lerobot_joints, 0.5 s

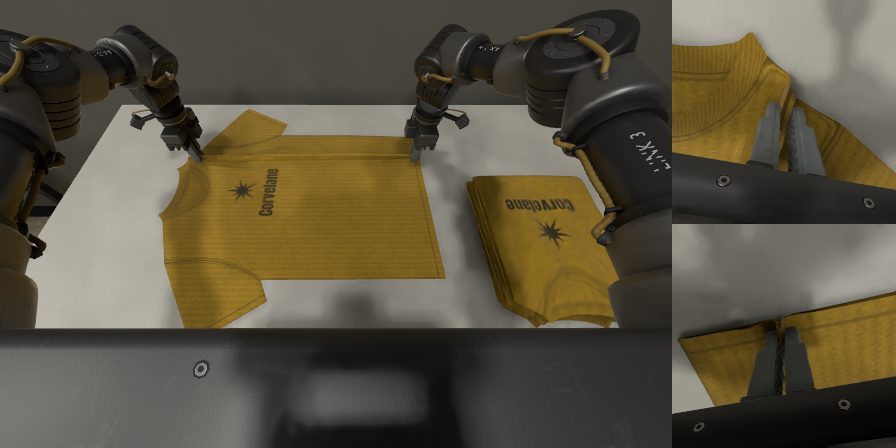R joints 93 10 -125 51 -64 23 45, 664 -226 16, 0 0 -100, -100 0 0, 5. L joints 92 24 -128 44 -63 28 26, 662 398 17, 0 0 -100, 100 0 0, 9. Torso joints 692. Base. Head 0 60. Camera 117 0 571, 50 0 -87, 0 -100 0
{"right_j1.pos": 92.9, "right_j2.pos": 10.5, "right_j3.pos": -125.0, "right_j4.pos": 51.2, "right_j5.pos": -63.7, "right_j6.pos": 23.2, "right_j7.pos": 45.3, "right_grip.pos": 4, "left_j1.pos": 92.1, "left_j2.pos": 23.7, "left_j3.pos": -128.3, "left_j4.pos": 43.8, "left_j5.pos": -63.4, "left_j6.pos": 27.7, "left_j7.pos": 25.9, "left_grip.pos": 8, "t1.pos": 692.2, "forward.pos": 0.0, "left.pos": 0.0, "turn_left.pos": 0.0, "pan.pos": 0.0, "tilt.pos": 60.1}

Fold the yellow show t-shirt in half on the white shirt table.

{"right_j1.pos": 97.5, "right_j2.pos": 13.8, "right_j3.pos": -121.7, "right_j4.pos": 58.9, "right_j5.pos": -65.6, "right_j6.pos": 19.4, "right_j7.pos": 48.0, "right_grip.pos": 6, "left_j1.pos": 97.2, "left_j2.pos": 27.5, "left_j3.pos": -124.9, "left_j4.pos": 51.8, "left_j5.pos": -65.7, "left_j6.pos": 23.1, "left_j7.pos": 27.8, "left_grip.pos": 6, "t1.pos": 692.4, "forward.pos": 0.1, "left.pos": 0.0, "turn_left.pos": 0.0, "pan.pos": -0.1, "tilt.pos": 60.1}
